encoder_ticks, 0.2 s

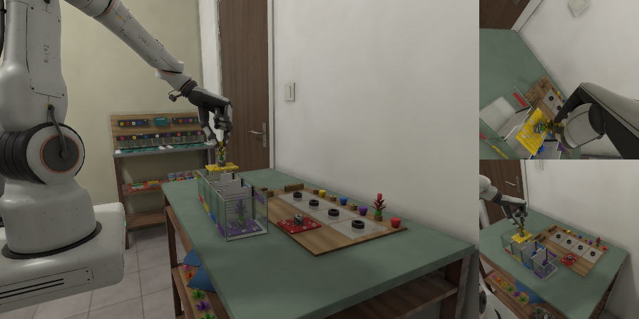R joints -45 2 114 -66 64 45, 510 253 240, 4 -33 -94, 100 4 3, 0, tips 22 53 176, 23 80 178, 10 64 89, -14 61 79, -31 59 72. Torso joints 515. Base. Camera 229 -618 353, 37 91 -19, 92 -38 -4
1533,2070,3349,1294,2781,2565,0,22,53,176,23,80,178,10,64,89,-14,61,79,-31,59,72,515,0,0,2048

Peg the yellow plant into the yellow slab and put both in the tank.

1534,2071,3348,1298,2780,2562,0,24,70,170,26,62,171,9,64,90,-15,61,79,-30,59,72,515,0,0,2048
